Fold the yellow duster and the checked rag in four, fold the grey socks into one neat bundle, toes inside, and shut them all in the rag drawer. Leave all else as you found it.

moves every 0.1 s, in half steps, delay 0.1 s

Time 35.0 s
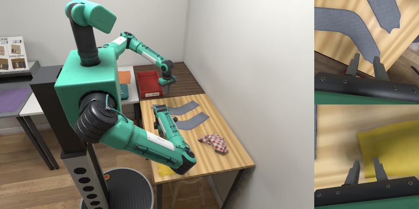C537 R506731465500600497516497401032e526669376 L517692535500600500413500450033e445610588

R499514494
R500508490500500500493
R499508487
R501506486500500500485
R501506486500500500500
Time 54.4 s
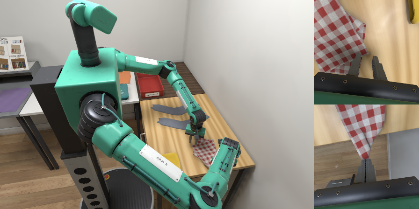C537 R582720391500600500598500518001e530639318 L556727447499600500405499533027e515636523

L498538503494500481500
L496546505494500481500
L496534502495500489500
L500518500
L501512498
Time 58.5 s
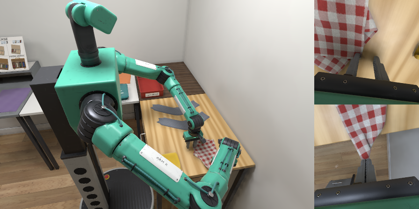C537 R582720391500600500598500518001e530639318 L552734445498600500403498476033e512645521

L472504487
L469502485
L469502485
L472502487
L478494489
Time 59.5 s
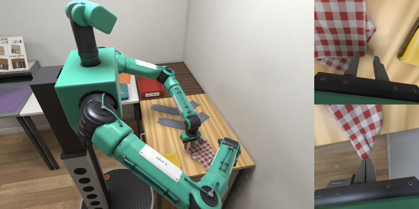C537 R582720391500600500598500518001e530639318 L550727439500600500405500470032e513644519

L502494501501498498500
hold
hold
L499500502500490500500
L496500502500478500500
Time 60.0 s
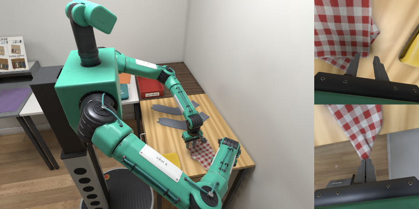C537 R582720391500600500598500518001e530639318 L551727439500600501406500466032e513644519

L495500504498462499500
L495502504498446499497
L495502504500440500500e493514500
L493502503500438500500
L496502502498438499500
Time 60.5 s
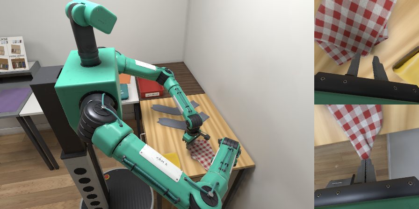C537 R582720391500600500598500518001e530639318 L550727440500600500428500430029e511647520

L495504504498438499497
L495502504500438500500
L493502503500442500500e493514500
L493502503501456498500
L496502502501472498500
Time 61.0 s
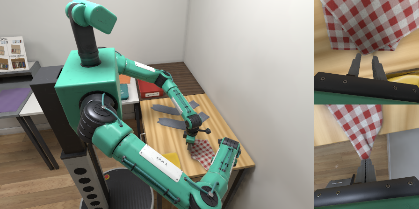C537 R582720391500600500598500518001e530639318 L549729440500600500477500403026e509652521

L498500503498486499500
hold
hold
L497498500500500500500
hold
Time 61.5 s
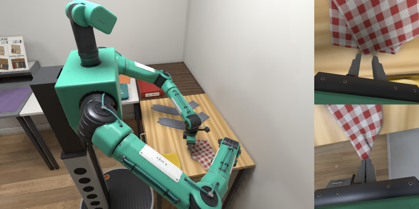C537 R582720391500600500598500518001e530639318 L549729440500600500486500401026e508653521

L498500499500500500497
L501516498500502500500
L501532498
L500532500500502500500
L498522499
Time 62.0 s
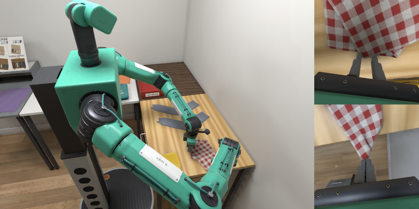C537 R582720391500600500598500518001e530639318 L549734440500600500485500401023e507655519

L498514499
L497514498500500500492
L497510498
L497508500502500501492
L496506499502500501492
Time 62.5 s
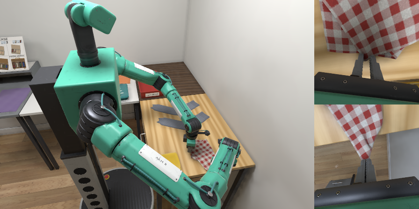C537 R582720391500600500598500518001e530639318 L549734439500600500484500401008e507656518

L496506499
L496504499500500500495
L496504499
hold
hold
L496506499
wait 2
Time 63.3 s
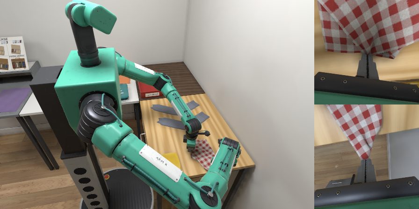C537 R582720391500600500598500518001e530639318 L549734438501600500484500401002e507656517

hold
R500494500 L496486502
R498488499 L495464504
R500480497 L495432506
R498474496 L494410508500502500500
R493468500 L492414511500510500500e515458521
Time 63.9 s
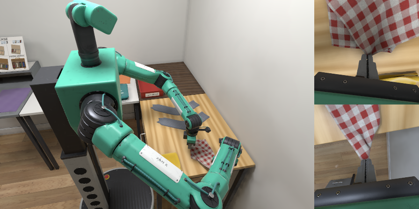C537 R583716390500600500598500518001e530637317 L549722439501600500484500401002e509651521

R484464505 L492432514500520503500e512458521
R476464510 L493448517500528503500
R470464510 L493458517500532500500
R467462511 L492462519500536500500
R466460513 L492462519500536500500
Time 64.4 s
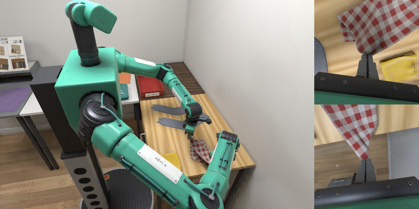C537 R577707392500600500598500518001e529634313 L547708443500600500459500409002e511642528

R466462513e504482495 L492462519500536500500
R466462513 L492462519500536500500
R466462513 L492462519499536502500
R467462511 L492462519499536502500
R469462512 L493462517500536500500
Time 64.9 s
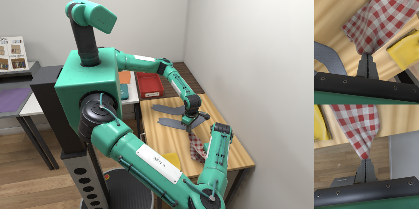C537 R568697395500600500598500518001e529630311 L545697448500600499430499428002e511635534

R466462513 L490464517502536501500
R466462513 L492464519502536501500e503466517
R467462511 L492462519500536500500
R469462512502498501500 L492462519500536500500
R466462513 L492462519500536500500
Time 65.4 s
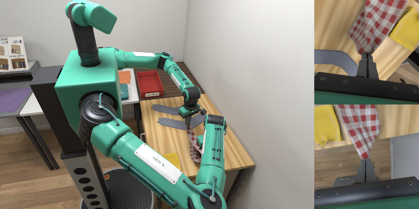C537 R560687398500600500598500519001e529627310 L544688452500600500410500456002e510627539

R466462513 L490460517499534502500
R468458514 L490456517499532502500
R468442517 L485444521500524500500
R466426520 L476428522500516500500
R464414523e520462520 L470414525
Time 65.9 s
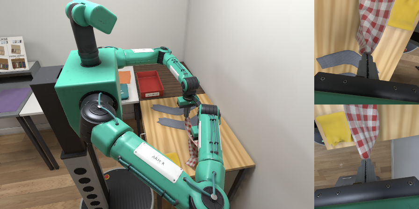C537 R552675401500600500598500519001e530624310 L541676457500600499402499479002e509621543

R465410524 L465410524
R473428520 L472428519
R482452514 L482452512
R493476507 L491476506
hold
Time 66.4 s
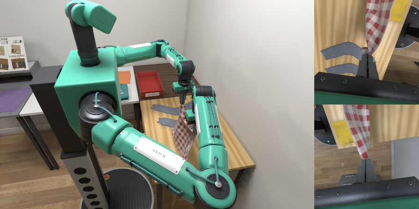C537 R545657406500600500598500519001e534615314 L535658462499600499402499481002e506611549

L497498500
R497498500
hold
hold
hold
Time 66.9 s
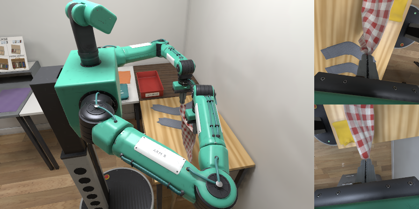C537 R545657406499600500598500519001e534615314 L535657462499600500402499481002e506611550

hold
hold
hold
hold
hold
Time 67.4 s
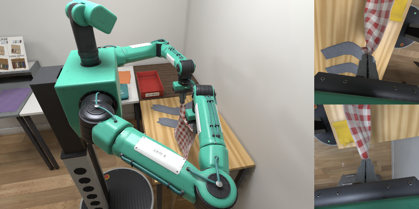C537 R545657406499600500598500519001e534615314 L535657462499600500402499481002e506611550

hold
hold
hold
hold
hold
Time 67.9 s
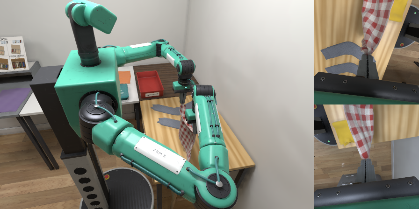C537 R545657406499600500598500519001e534615314 L535657462499600500402499481002e506611550

hold
hold
hold
R497500500 L499502502
R500514497 L500514503
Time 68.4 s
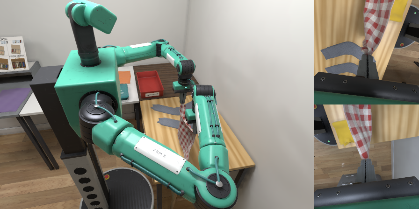C537 R545657406499600500598500519001e534615314 L535658462499600500402499481002e506611550

R505532496 L503530507501502498500e496508505
R511554495498502499500 L509550511
R521568495 L519564514
R539566501 L538564515
R557556507 L553556516
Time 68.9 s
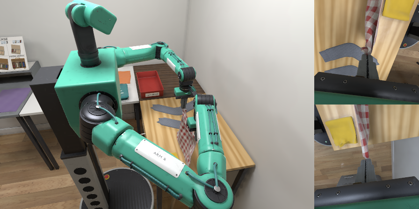C537 R551671405500600500598500518001e533622314 L540672465499600500402499481002e505617550

R566550511e511514525 L565548515
R571546514 L571546514
R571546514 L571546514
R571546514 L571546514
R573544516 L574544514
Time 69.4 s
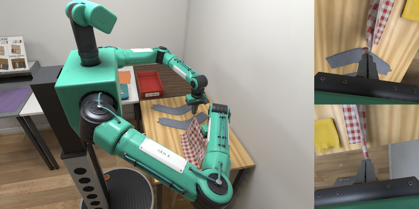C537 R569684408499600499598501518001e535626320 L557684468499600500402499481002e507622546

R574546514 L573546516
R572546513 L571546514
R571546514 L571544514e522514456
R573544516 L572544513e524514450
R573544516 L571544514e522520446
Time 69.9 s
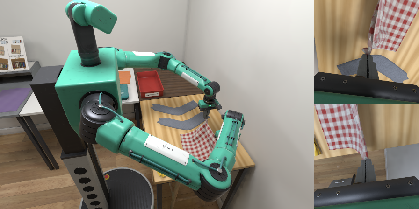C537 R591698412499600499598501518001e540632335 L580698472499600500402500481002e513627535

R573544516 L571546514e523524438
R568542515 L568542512e524518433
R553532512 L552532510
R534520507 L534520507
R516506505 L515506503
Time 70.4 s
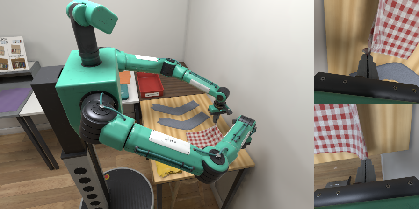C537 R607709415499600500598501518001e543636349 L596709476500600500402500481002e517632521

hold
L498496499
hold
hold
L497498500
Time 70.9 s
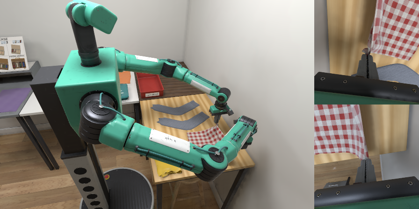C537 R608709416500600500598500518001e543636350 L597709476500600500402501481002e517632520

R497498500
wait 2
R496498499
R488496499501504496500 L490496500501504496500
R477492498501508488500 L480492500500510490500
R460490498502512480500e489498450 L466490500501514481500
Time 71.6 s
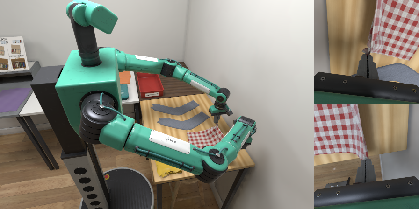C537 R606709415504600500599496515001e542636346 L595709475504600500401504485002e516632524

R444492496504516474500e484498437 L453490500503514475500
R432500495505512469500 L444498499505510469500
R427508494503504468500 L440506498505506466500
R425516495503500465500 L437516499503502465500
R426522496501500464500 L437524499501500464500
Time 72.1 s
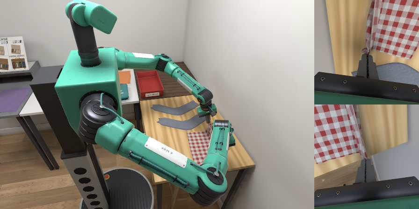C537 R591709414530595502595470507001e537637331 L582709475529596503405529493002e508632540

R425530495501500464500 L437532499501500464500
R427534494503500465500 L438534497503500465500
R430540494502500467500 L440540498503500465500
R432546495502500470500 L442546498503500468500
R435550495503500475500 L445550497503500475500
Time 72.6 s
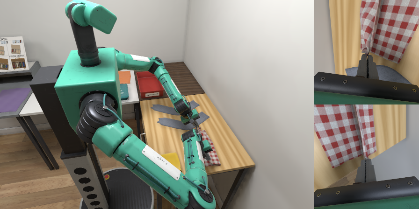C537 R569720413561579504579439506001e526650322 L563720474560580504421560494002e494645551

R439548495500500483500 L448550497503500482500
R454538496500500490500e484528505 L461538499500500490500e480528500
R470526498500500497519 L474524501500500497518
R487512498 L487512501
hold
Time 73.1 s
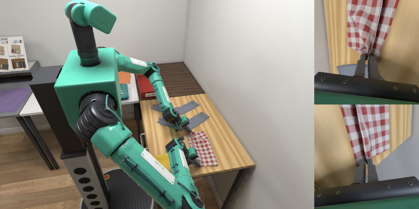C537 R559729412567574505574433505020e522657322 L554729474566575505426567494020e489652551

hold
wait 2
R488496499 L488496499
R476494500 L477494498
R461486496 L460486498
R454472499 L451472499
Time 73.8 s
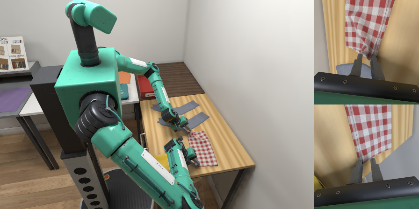C537 R557729412567575505574433505020e521657321 L552729473566575504425566494020e488653552

R460452508503506502500 L453448508499498502500
R475440521505516506503 L458430521498496506503e489462536
R499454549511534513500 L462436546495490516500e482448549
R518480575516548519504 L464450570492486524500e468442558
R525496588521556522500 L465460586493484527500e454442563
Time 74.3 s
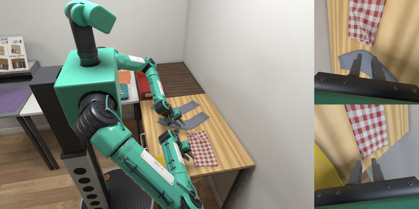C537 R550718419561579498578439487025e523661331 L539714480560580506421560489023e481643564

R526500590521560522500 L463462589492484529504e447438563
R525500588521560522500 L461462588492482529500e445440556
R525500588522560524504 L462462586492482529500e442438552
R525502588522560524500 L462464586492482529500
R528500587521558522500e497512609 L463464589492482529504
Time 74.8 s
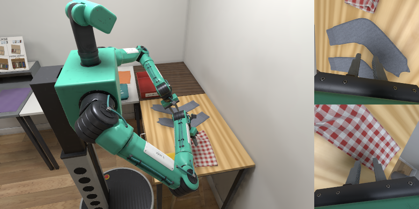C537 R557718443536592487567465435029e523671361 L530704504536593507411537472027e465627579

R528500587521558522500e497504606 L463464589490482530500
R528500587522560524504e492498603 L462462586490482530500
R529502586524558522500 L462462583492484529500
R529504580520554520500 L465464579493484527503
R521516562517544515500 L473472562495486521500
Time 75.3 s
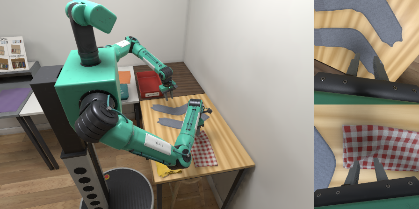C537 R565719468508600494526492404033e521670388 L520695528509600502411509455034e447615587

R515528541513530509500 L483480540495492514500
R510532517506514505500 L490490517497496508500
R504528501
R500514497
hold
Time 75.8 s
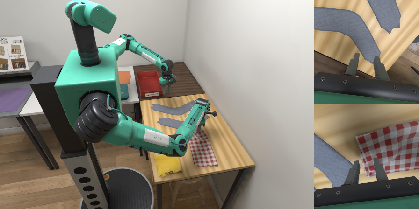C537 R568727476499600500507500400033e519670396 L517692536500600499413500450034e443614588

R500498497
hold
R500498497
hold
R500496497 L498498496
R501496496 L499498494
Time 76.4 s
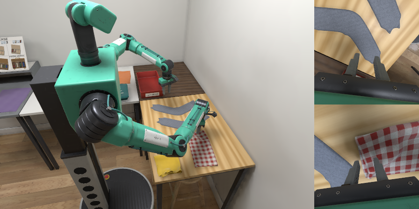C537 R568727476500600500508500400033e519670395 L517692536500600499413500450034e443614588

hold
hold
hold
R497508500498502499503
R498528506494502498500
R498536506
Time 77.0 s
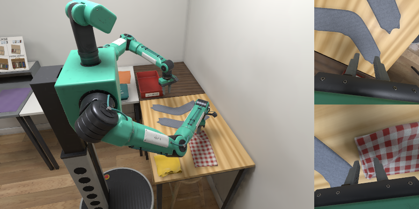C537 R568727475500600499507499400035e519670396 L517692535500600499413500450034e444614588

R499528502497500500500
R499518494
R499510492 L498496496
R499508487501502498491
R499508484
